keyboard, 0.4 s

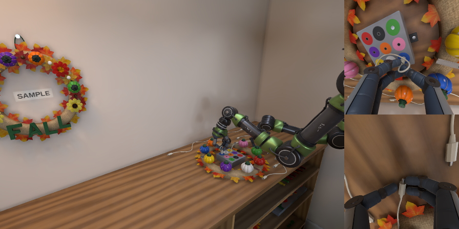R 558 630 1107, -1 100 4, 16 4 -99, 15, tips 0 -16 129, 12 15 131, -12 15 131. L 287 548 986, 17 97 15, -97 19 -15, 0, tips 0 5 143, 12 -9 147, -12 -1 144. Base. Camera 630, -1 31 95, 100 3 0

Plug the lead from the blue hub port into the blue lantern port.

R> x8 thumb 0 0 -1 index 0 -1 1 middle 0 -6 0 L> z32 thumb 0 15 3 index 0 -13 3 middle 0 -13 2
